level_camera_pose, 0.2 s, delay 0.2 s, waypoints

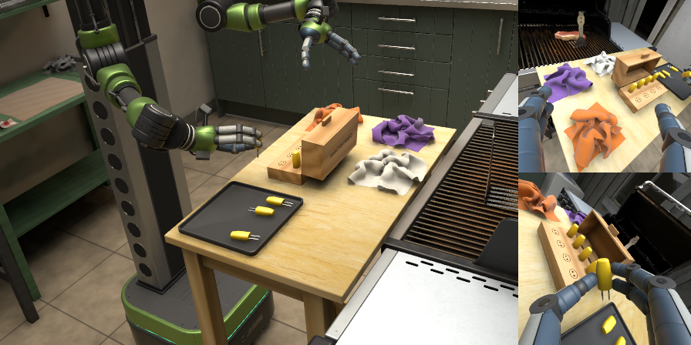R -75 572 1110, 97 20 10, 21 -73 -65, 15, tips 0 -17 145, 12 15 146, -12 15 146. L 136 510 1413, 26 50 -83, -93 -12 -36, 126, tips 0 75 145, 12 -74 147, -12 -74 147. Base. Camera 687, -6 51 86, 99 11 0
R481643527597520510521427435015t500500500i500500500m500500500 L534627603526550417407488464126t500500500i500500500m500500500 B500500500

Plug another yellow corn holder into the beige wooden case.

R485644534599507489495443418000t500510497i500493498m500493498
